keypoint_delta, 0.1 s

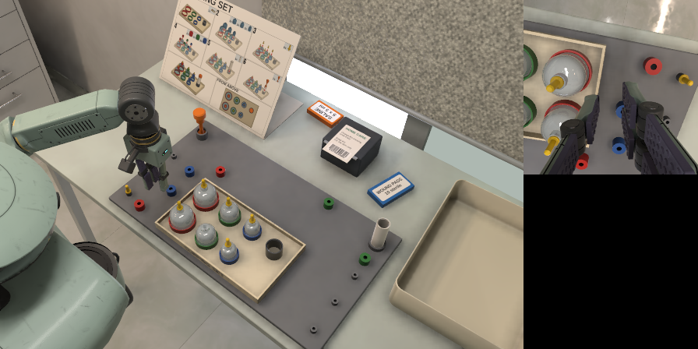R -235 907 729, 1 100 0, -88 1 48, 22. Base. Camera 1044, 0 77 64, 100 0 0

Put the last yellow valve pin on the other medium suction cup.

R457524528498499500497499498 B500500500
